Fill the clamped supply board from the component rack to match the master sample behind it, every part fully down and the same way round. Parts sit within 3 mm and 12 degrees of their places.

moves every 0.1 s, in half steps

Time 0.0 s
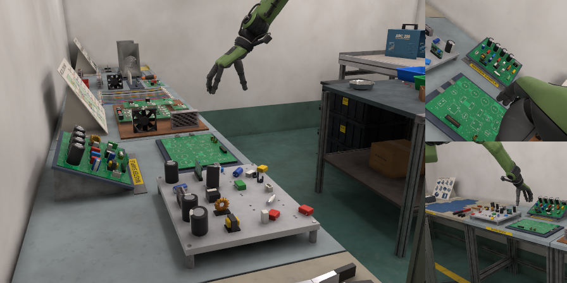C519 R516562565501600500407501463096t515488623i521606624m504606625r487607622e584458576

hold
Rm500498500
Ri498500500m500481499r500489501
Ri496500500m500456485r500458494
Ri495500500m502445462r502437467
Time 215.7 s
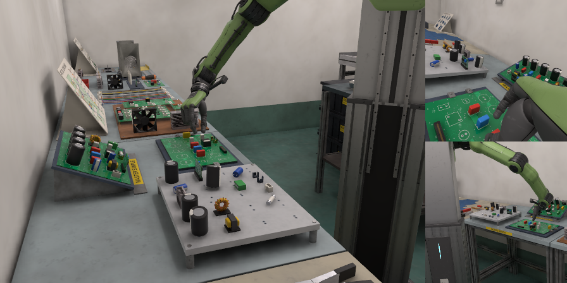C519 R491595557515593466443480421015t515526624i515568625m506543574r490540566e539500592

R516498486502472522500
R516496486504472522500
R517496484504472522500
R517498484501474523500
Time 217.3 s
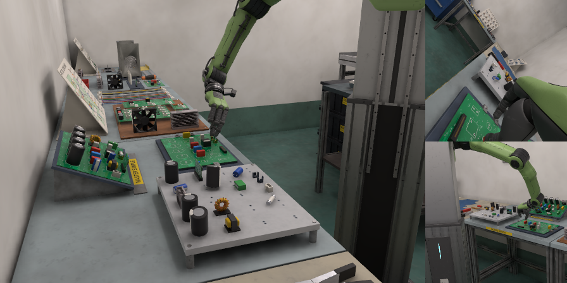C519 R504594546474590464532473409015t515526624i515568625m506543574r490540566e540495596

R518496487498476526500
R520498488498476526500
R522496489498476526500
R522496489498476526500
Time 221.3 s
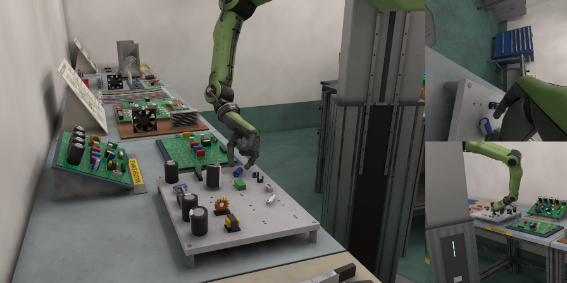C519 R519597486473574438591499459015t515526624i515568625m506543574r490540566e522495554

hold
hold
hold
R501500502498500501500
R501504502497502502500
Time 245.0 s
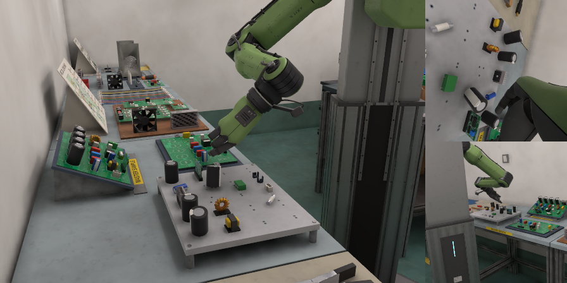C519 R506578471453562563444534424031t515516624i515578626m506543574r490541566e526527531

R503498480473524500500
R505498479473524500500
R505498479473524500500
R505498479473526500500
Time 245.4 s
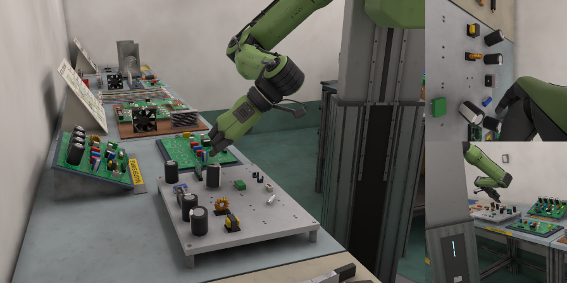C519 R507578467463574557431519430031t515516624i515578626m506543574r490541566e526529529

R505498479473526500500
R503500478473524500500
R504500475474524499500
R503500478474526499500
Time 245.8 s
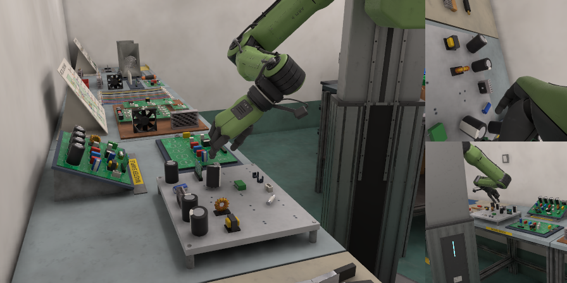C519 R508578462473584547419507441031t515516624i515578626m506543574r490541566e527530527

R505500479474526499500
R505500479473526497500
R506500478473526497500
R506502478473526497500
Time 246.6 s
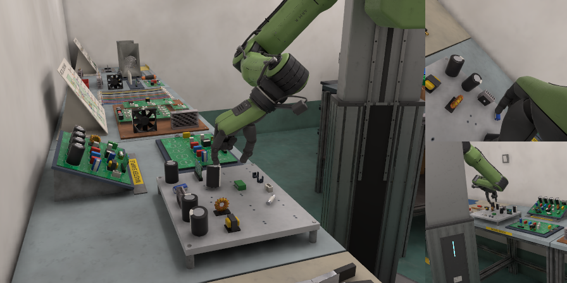C519 R511579451490598519403494476031t515516624i515578626m506543574r490541566e531534522

R509506481476526495500
R508506484479524495500
R507506485482520496500
R506504491486516498500
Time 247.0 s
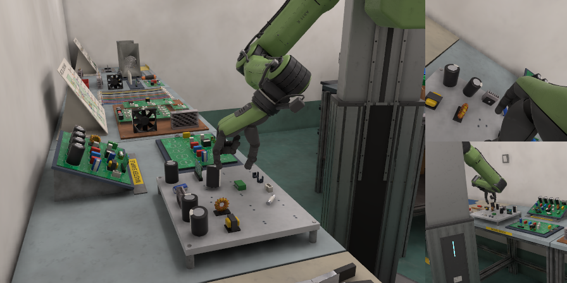C519 R513581447495600505400495494031t515516624i515578626m506543574r490541566e533537521

R505504494490510497500
hold
hold
R500500500500500500500
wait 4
R501500502
hold
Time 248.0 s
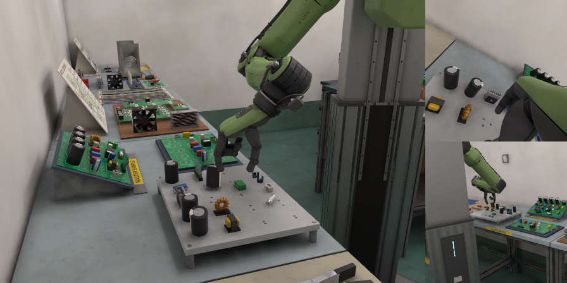C519 R514582446496600501400496499031t515516624i515578626m506543574r490541566e534537520

hold
hold
B500500495
B500500481
R498500501 B500500462
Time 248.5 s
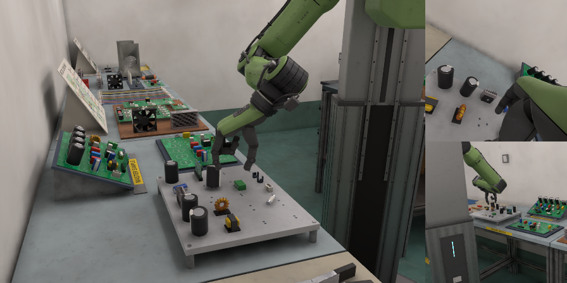C519 R511581450496600502400496502031t515516624i515578626m506543574r490541566e533537522

B500500448
B500500445
B500500453
B500500470
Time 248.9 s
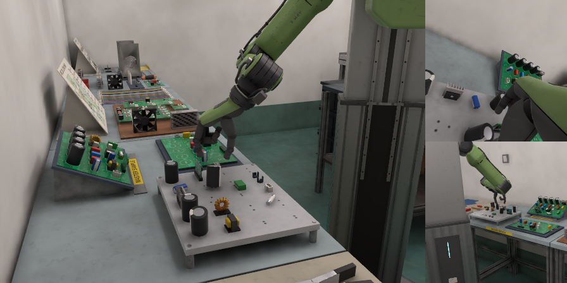C519 R501582469496600502401496517031t515516624i515578626m506543574r490541566e534537537

hold
hold
R501498499
hold
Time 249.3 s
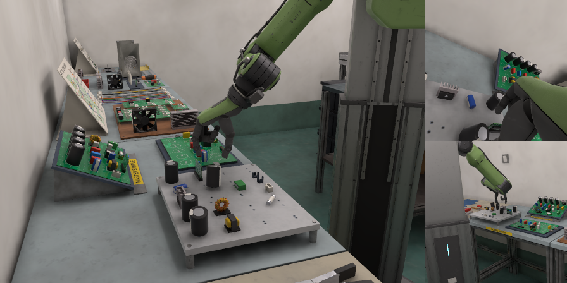C519 R501581470496600502402496518031t515516624i515578626m506543574r490541566e534537539

hold
R500500500
hold
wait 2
R500506500
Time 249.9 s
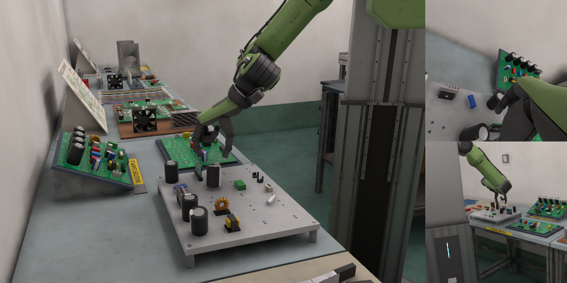C519 R501581470496600502402496517031t515516624i515578626m506543574r490541566e534537539

R500514500499500499500
R503520500500500497500
R504524498498500496500
R501526496498500496500
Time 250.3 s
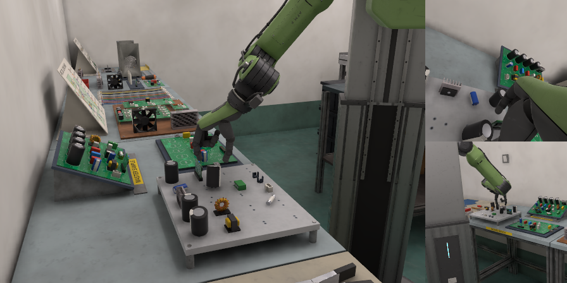C519 R501585469498600501402498517031t515516624i515578626m506543574r490541566e535538539

R500528497498502496500
R500522494498500496500
R501518496
R500514497499500499500
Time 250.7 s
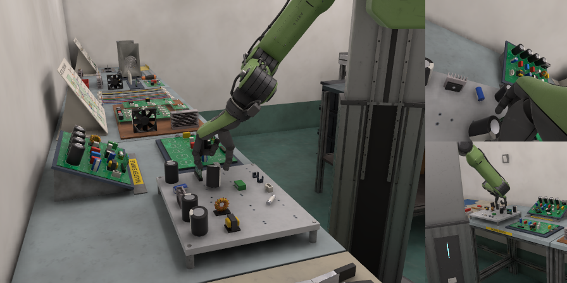C519 R501590469501600501402501518031t515516624i515578626m506543574r490541566e537540538

R500510500
hold
R501502499500500500500
R501500499
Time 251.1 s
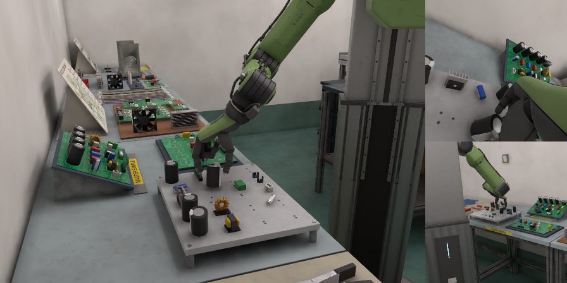C519 R501592469502600500402502518031t515516624i515578626m506543574r490541566e538540538

hold
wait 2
R501502501t500505500i500494500
R500504503
R501504501497500500500t500505500i500494500
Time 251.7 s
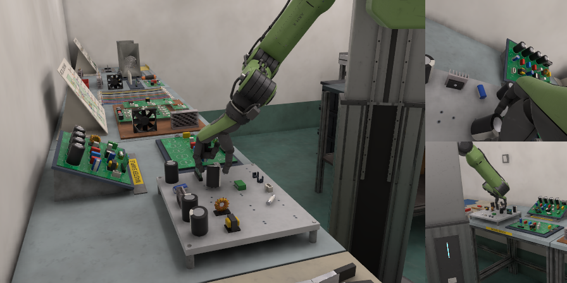C519 R501592469502600500402502518025t515519624i515574626m506543574r490541566e538540538

R501502501t500504500i500494500
Ri500494500
R500500500t500503501i500494500
Rt500503500i500498499
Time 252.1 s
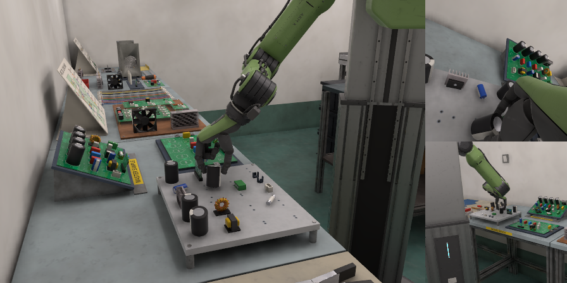C519 R501592469502600499402502518020t515522624i515569626m506543574r490541566e538540539

Rt500505499i501493498m500500499
Rt501512497i502487496m500500497r500500497
Rt502517496i503482495
Rm500500497r500500497
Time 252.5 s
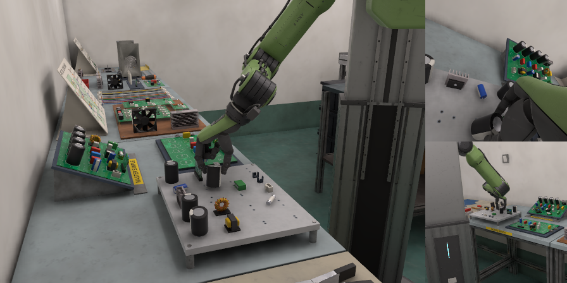C519 R501592469502600499402502518017t515523624i515567625m506543572r490541563e538540539

Rt501518495i502482495m500500497r500500497
Rm500500497
Rt501519495i502482495m500500497r500500497
Ri503481494m500500497r500501497
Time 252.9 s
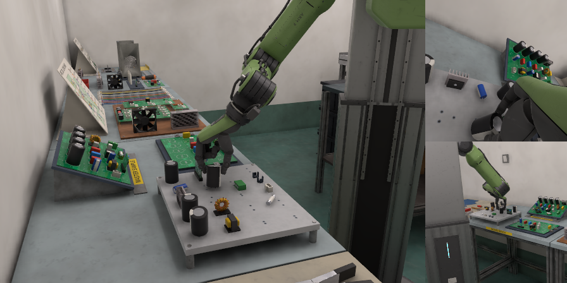C519 R501592469502600499402502518017t515524624i515567625m506544568r490541560e538540539

Rt502519495i503480494m500500497
R500498500m500500497r500501497
R500486500504500501500m500500497
R500472497507498501500
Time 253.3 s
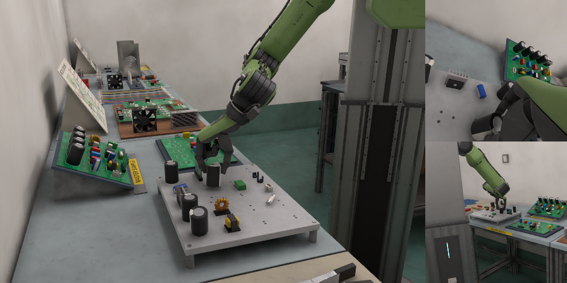C519 R501591469502600500402501518017t515524624i515567625m506544564r490542557e538540538

R491466492503490506500m500501498r500501499
R480468489499478510500
R475474485495470511500
R475480482492466512500
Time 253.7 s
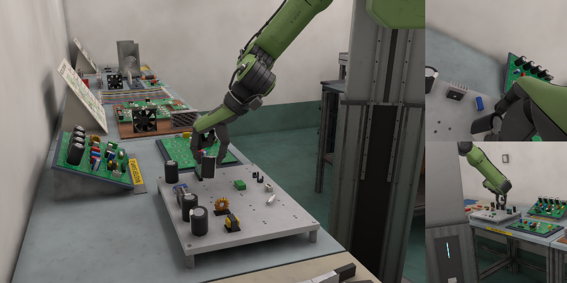C519 R498585467495600500400495505017t515524624i515567625m506545562r490543556e534536540

R478486479489464512500
R482490478490464510500
R487492479492466509500
R491494480490466507500
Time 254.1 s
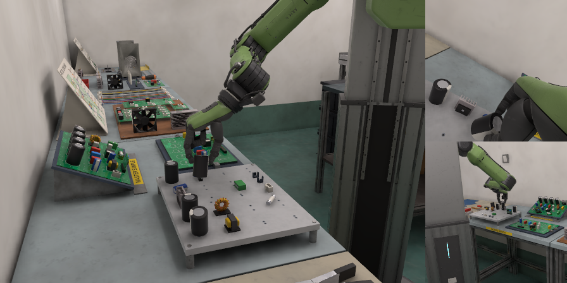C519 R494583462489599492403487480017t515524624i515567625m506545562r490543556e529530545

R495496482490466507500
R498498482492468506500
R501500484492468503500
R505500486492468503500
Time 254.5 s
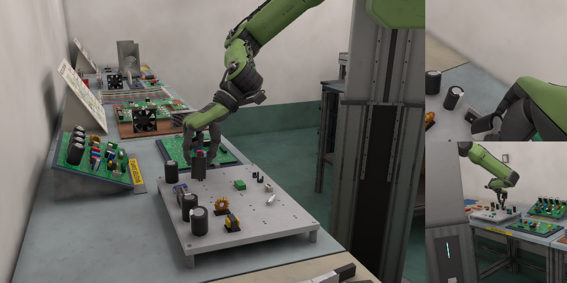C519 R493582458488598483411481459017t515524624i515567625m506545562r490543556e525524550

R507500487493468502500
R508502488493470502500
R508502491493470502500
R511502494494468500500
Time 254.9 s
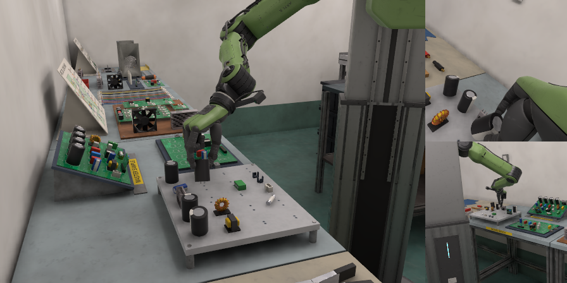C519 R494583455491597475423478441017t515524624i515567625m506545562r490543556e522518552

R514502497493468499500
R516504498494470497500
R517504502494472497500
R517504505494472497500
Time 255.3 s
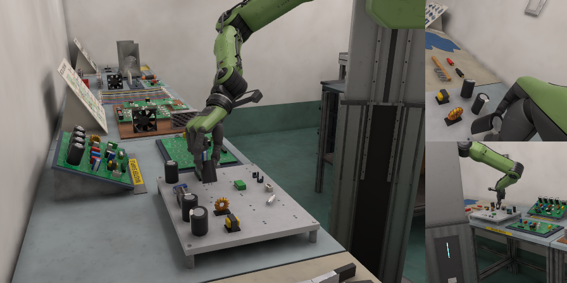C519 R498583454498595470437476426017t515524624i515567625m506545562r490543556e519513554

R516504507496470496500
R515502511496472496500
R515502514497472494500
R515502516497472494500t500519495i503481494
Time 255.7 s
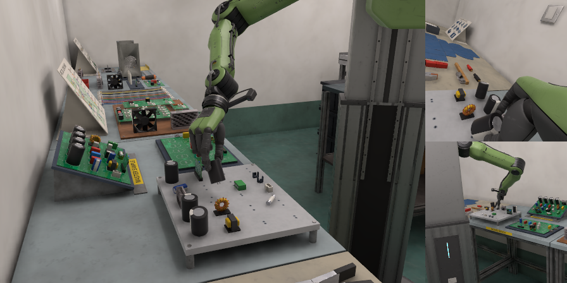C519 R501584456507594468453475415017t515524624i515567625m506545562r490543556e516507555

R512504519497474494500
R511502521497474494500
R511502524497474494500
R509502528497474494500
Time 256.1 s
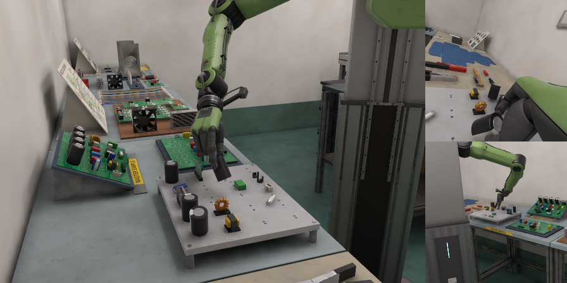C519 R504585461517593468469474408017t514524624i515567625m506545562r490543556e514502555

R508502532498476493500
R505500535498476493500
R501500540498478493500
R496498543498478493500
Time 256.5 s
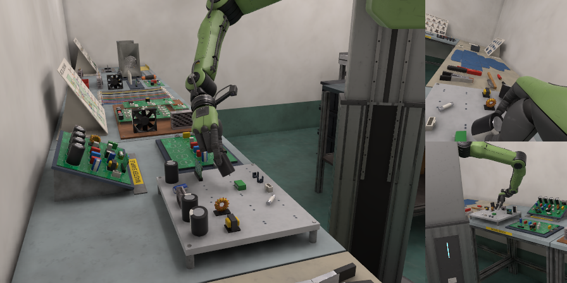C519 R506585468527592470484474405017t514524624i515567625m506545562r490543556e512498554

R492498547500480494500
R488498551501480496500
R481500556501482499500
R472500559501484499500
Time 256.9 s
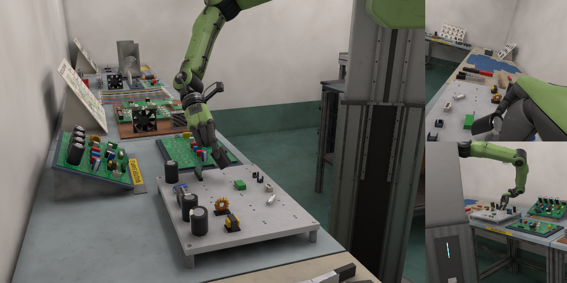C519 R503585479533591474497474404017t514524624i515567625m506545562r490543556e511495554

R467500562501488501500t503519495
R464504562502490504500
R460504561502494507500
R455504559502496510500
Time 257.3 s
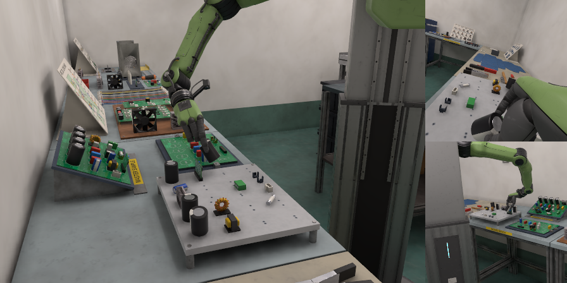C519 R495586492533592477505475403017t515524624i515567625m506545562r490543556e511494555

R453506562505498513500
R453510568505498515500
R453510571503498517500
R454510572505500518500
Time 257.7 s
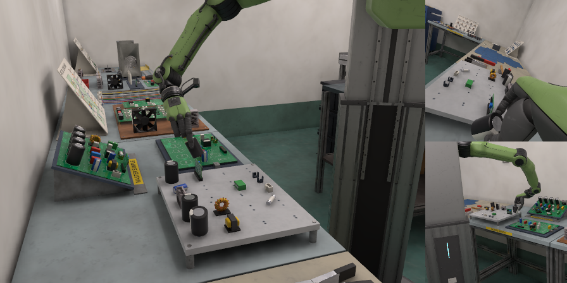C519 R485587506523595480509478403017t515524624i515567625m506545562r490543556e512494556

R459510576505500518500
R460510581506498520500
R462510585506498522500
R466508589508496524500
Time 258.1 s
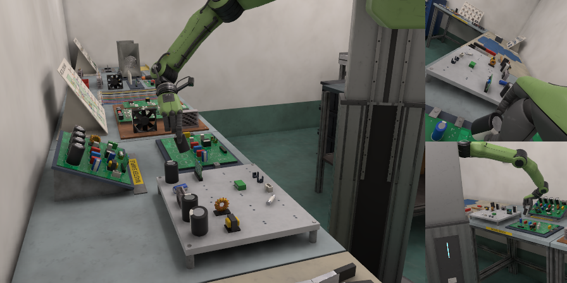C519 R476590523509598484513483402017t515524624i515567625m506545562r490543556e514496559

R473508596508494524500
R481506600509492522500
R485502601509492522500
R486494597509488522500
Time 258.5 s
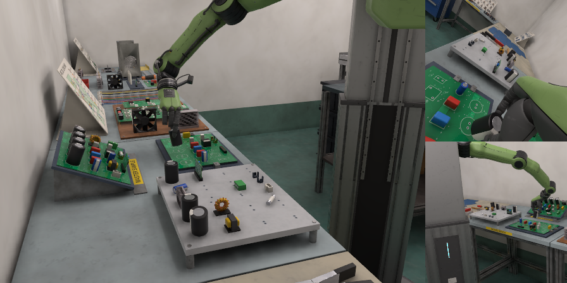C519 R470591543494599490520491402017t515524624i515567625m506545562r490543556e517498563

R490490587509486520500
R494486574508488515500
R498490555506490511500
R503492538504492507500
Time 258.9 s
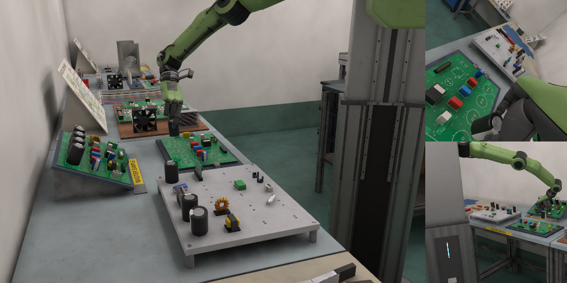C519 R468589559483598494529499404017t515524624i515567625m506545562r490543556e519498566

R503496520
hold
hold
hold
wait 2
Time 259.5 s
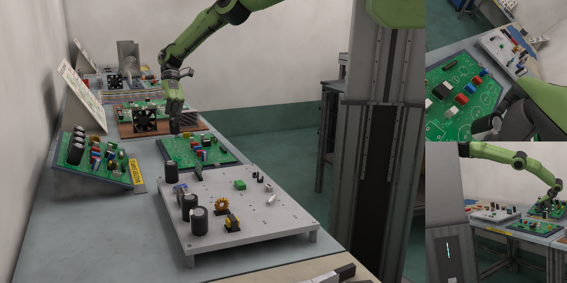C519 R469588562482598494531500405017t515524624i515567625m506545562r490543556e520498567

hold
R500500497
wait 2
R500498500
R500500500
R500508500e500510500
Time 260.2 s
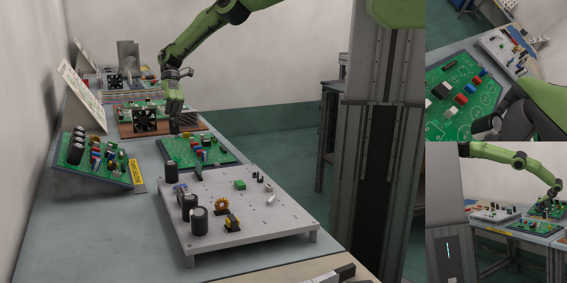C519 R469588562482598494530500405017t515524624i515567625m506545562r490543556e520498567

R500522500e500522500
R500528500e500530500
R500522500
R500510500
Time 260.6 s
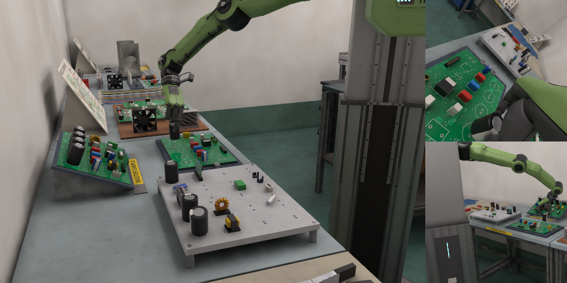C519 R469593562482598494531500405017t515524624i515567625m506545562r490543556e520503567

hold
Rt500519495
hold
hold
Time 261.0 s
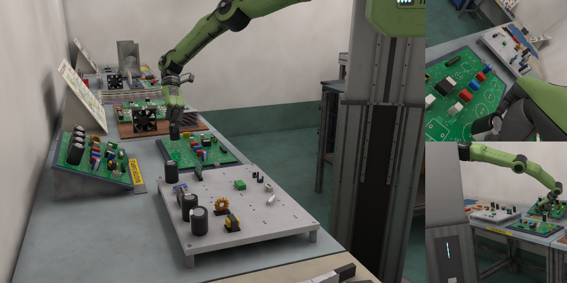C519 R469594561482598494530500405017t514524624i515567625m506545562r490543556e520503567

R500504500501500501500
R501508501500502503500
R501514501500504503500
R501518501502506504500
